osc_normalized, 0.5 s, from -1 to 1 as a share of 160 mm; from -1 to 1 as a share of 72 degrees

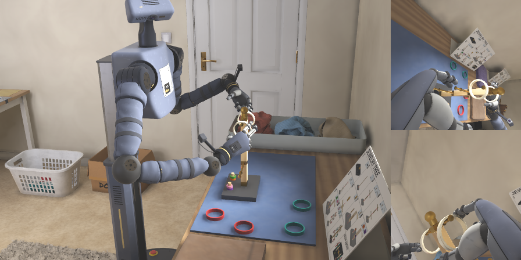R 433 -71 302, -1 100 1, 87 0 50, 81, tips 15 -1 124, 23 93 128, 6 95 126, -10 42 58, -22 41 53. L 380 205 323, -10 -99 -7, -87 5 50, 84, tips 15 3 124, 24 -96 126, 7 -97 125, -10 -40 66, -22 -39 60. Base. Camera 655 -1616 892, -24 91 -35, 97 24 -4

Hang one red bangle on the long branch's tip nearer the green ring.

[-0.014, -0.237, 0.000, 0.000, 0.000, 0.000, -0.87, 0.000, 0.014, 0.002, 0.002, 0.025, -0.009, 0.000, -0.006, 0.001, 0.000, -0.001, 0.029, 0.001, -0.003, 0.023, -0.206, -0.291, -0.259, 0.143, -0.172, -0.166, -0.75, 0.000, 0.000, 0.000, 0.000, 0.000, 0.000, 0.000, 0.000, 0.000, 0.000, 0.000, 0.000, 0.000, 0.000, 0.000, 0.000, 0.000, 0.000]
